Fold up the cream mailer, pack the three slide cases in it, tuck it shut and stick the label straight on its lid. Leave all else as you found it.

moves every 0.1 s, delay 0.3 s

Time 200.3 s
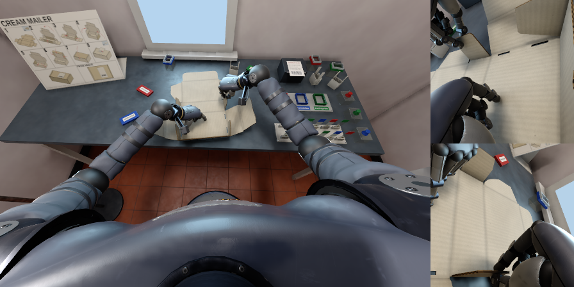C564 R514637380499597525408489539000t514540624i517554625m506544573r490540565l479539559e581607297 L479651348501600502423502436073t516515621i516398625m506457574r490460566l479461560e409610272

R500498480503500499500t507527487m500500497r500500497l500500498
R499501479502500499500t508527487m500500497l500500498 Lt503492502
R499504479502500499500t509527487m500500497r500501497l500500498 L496517498i498510502
R499507480502500498500 Li497510502
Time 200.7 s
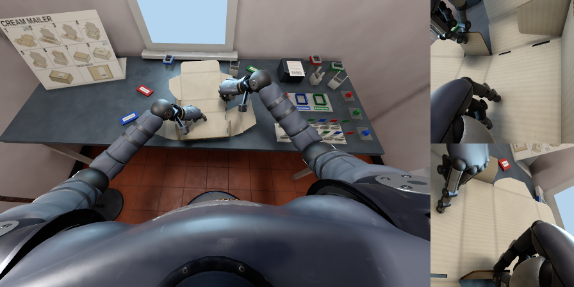C564 R515635373501596529408489538000t512542623i517553624m506544569r490540561l479540556e584609292 L479651348502600502423502436073t515515621i516399625m506457574r490460566l479461560e409610272

R499510482501500498500t510526487m500500497r500501498l500501498
R498513483501500499500 Lt503494501
R499516485501500499500 Li496510502
R499517488501500498500t511526487m500501498r499501499l500501499
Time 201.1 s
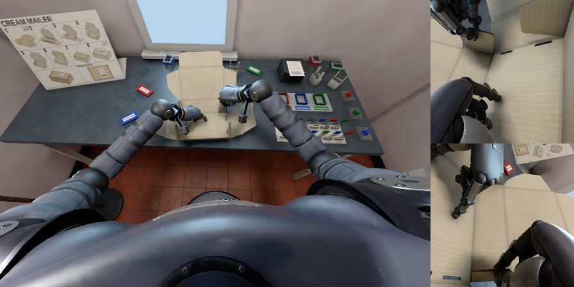C564 R515636365502594534408489538000t511543623i517553625m506544566r490540558l479540553e588612285 L479651347502600502423502436072t516514622i517399625m506457574r490460566l479461560e409610272

R500518491 L496516500
R500519493500500499500
R501518496t512526487i505474486r500502499
R501515500499500498500
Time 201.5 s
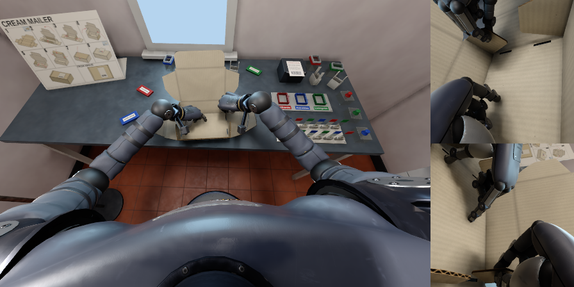C564 R514639358504592538408488538000t511543623i517553624m506545563r490541557l478541551e589615278 L479651348501600501423502437071t515513622i515398625m506457574r490460566l479461560e409610273

R501511503
hold
L496517500
hold
